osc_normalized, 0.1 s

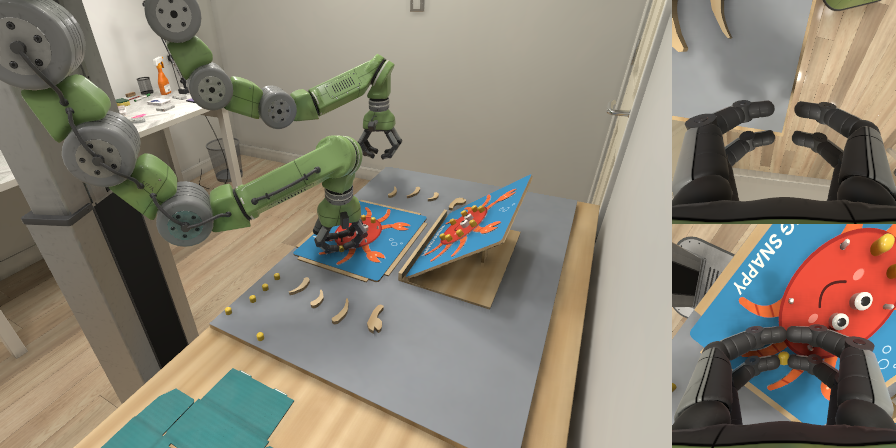R 449 49 22, -8 20 -98, 91 41 1, 0, tips 18 -4 128, 18 10 128, -18 11 130, -18 -12 130. L 514 457 74, 1 0 -100, -98 21 -1, 19, tips 18 17 131, 18 -17 131, -18 -17 130, -18 17 130. Base. Camera 606 -741 580, -17 83 -53, 98 16 -6

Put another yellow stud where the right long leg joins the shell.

[-0.002, 0.000, 0.017, 0.000, 0.000, 0.000, 0.99, 0.000, 0.000, 0.000, 0.000, 0.000, 0.000, 0.000, 0.000, 0.000, 0.000, 0.000, 0.000, 0.000, 0.000, 0.000, 0.000, 0.000, 0.000, 0.70, 0.000, 0.000, 0.000, 0.000, 0.000, 0.000, 0.000, 0.000, 0.000, 0.000, 0.000, 0.000, 0.000, 0.000, 0.000]
